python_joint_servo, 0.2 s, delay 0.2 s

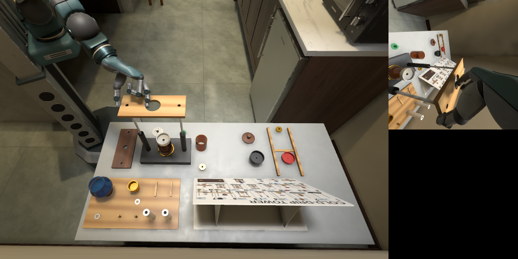R joints 69 25 104 -4 -57, 278 -614 340, -30 -62 -72, 90 -44 1, 48, tips 15 4 124, 15 89 125, 6 45 63. Torso joints 637. Base. Camera 285 -1032 787, 23 48 -85, 90 -44 -1
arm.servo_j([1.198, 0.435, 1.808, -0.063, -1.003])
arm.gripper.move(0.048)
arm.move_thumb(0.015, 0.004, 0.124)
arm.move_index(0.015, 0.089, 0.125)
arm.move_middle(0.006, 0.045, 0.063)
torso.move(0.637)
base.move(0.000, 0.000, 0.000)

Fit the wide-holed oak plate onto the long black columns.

arm.servo_j([1.200, 0.449, 1.812, -0.083, -1.002])
arm.gripper.move(0.033)
arm.move_thumb(0.017, 0.032, 0.122)
arm.move_index(0.017, 0.060, 0.122)
